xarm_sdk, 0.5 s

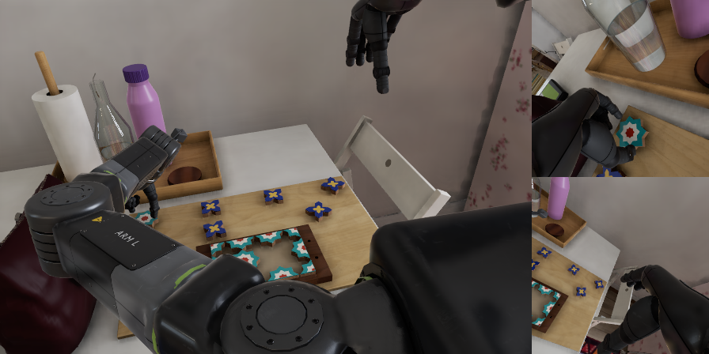R 436 22 409, 0 0 -100, 100 0 0, 96, tips 15 -12 123, 21 106 124, 4 106 125, -13 107 122, -28 104 102. L 648 459 48, 0 0 -100, -51 -86 0, 30, tips 15 -15 124, 15 -78 126, 7 -44 74, -10 -40 66, -21 -39 59. Base. Camera -105 247 621, 82 -9 -57, -15 -99 -6
right.set_servo_cartesian([436.4, 22.2, 409.0, -180.0, 0.2, 90.0])
right.set_gripper_position(850)
right.move_thumb(14.9, -12.1, 123.1)
right.move_index(21.1, 105.6, 124.2)
right.move_middle(3.9, 106.3, 125.3)
right.move_ring(-12.5, 106.7, 121.6)
right.move_little(-28.1, 104.4, 102.2)
left.set_servo_cartesian([647.5, 458.9, 48.2, 179.8, 0.1, -30.9])
left.set_gripper_position(268)
left.move_thumb(15.2, -15.4, 124.3)
left.move_index(14.9, -77.8, 125.5)
left.move_middle(6.5, -43.5, 74.1)
left.move_ring(-10.1, -40.2, 66.3)
left.move_little(-21.0, -38.7, 59.3)
base.move(0.0, 0.0, 0.0)

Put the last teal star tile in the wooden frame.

right.set_servo_cartesian([436.6, 22.1, 408.9, -180.0, 0.2, 90.0])
left.set_servo_cartesian([647.2, 458.8, 25.6, 179.8, 0.2, -31.0])
left.set_gripper_position(319)
left.move_thumb(15.2, -11.5, 124.3)
left.move_index(14.9, -82.7, 125.5)
left.move_middle(6.5, -43.5, 74.2)
left.move_ring(-10.1, -40.3, 66.3)
left.move_little(-20.7, -38.6, 59.2)
